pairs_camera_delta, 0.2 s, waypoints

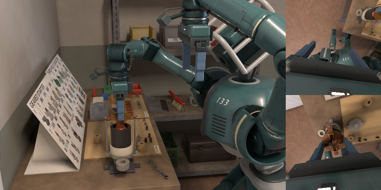R -78 62 1120, 1 95 32, -12 -32 94, 63. L 129 -64 848, 1 95 32, -14 -32 94, 110. Base. Camera 625, -1 -95 -32

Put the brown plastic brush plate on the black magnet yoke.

R: position x=+0 y=+8 z=+3 grip=-7 | L: position x=+0 y=+0 z=+0 rotation rx=-0.2 ry=+0.0 rz=-0.1 | base forward=-1 left=+0 turn_left=+0.0
